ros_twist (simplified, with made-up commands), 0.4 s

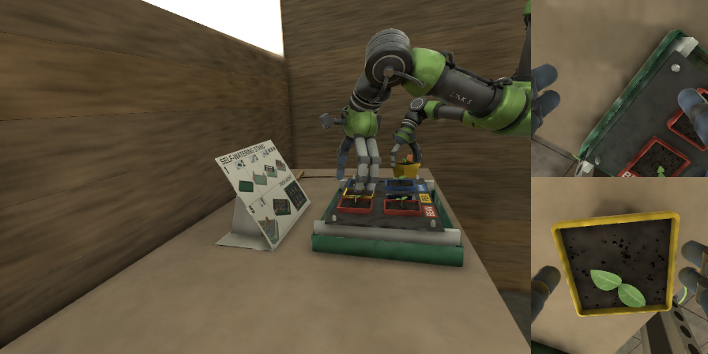R 430 -411 83, 0 0 -100, -78 -62 0, 97, tips 0 -58 145, 12 57 147, -12 56 147. L 561 349 202, 15 9 -99, 52 -86 0, 97, tips 0 58 146, 12 -57 146, -12 -57 147. Base. Camera 484 957 356, 40 -89 -22, -92 -39 -9

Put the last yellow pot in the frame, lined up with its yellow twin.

right_twist: {linear: {x: -0.001, y: -0.002, z: 0.006}, angular: {x: 0.00, y: 0.00, z: 0.00}}
right_gripper: {position: 0.080}
right_thumb: {thumb_x: 0.000, thumb_y: 0.024, thumb_z: 0.000}
right_index: {index_x: 0.000, index_y: -0.017, index_z: -0.001}
right_middle: {middle_x: 0.000, middle_y: -0.017, middle_z: -0.001}
left_twist: {linear: {x: 0.000, y: 0.000, z: 0.000}, angular: {x: 0.00, y: 0.00, z: 0.00}}
left_gripper: {position: 0.097}
left_thumb: {thumb_x: 0.000, thumb_y: 0.000, thumb_z: 0.000}
left_index: {index_x: 0.000, index_y: 0.000, index_z: 0.000}
left_middle: {middle_x: 0.000, middle_y: 0.000, middle_z: 0.000}
cmd_vel: {linear: {x: 0.000, y: 0.000}, angular: {z: 0.000}}
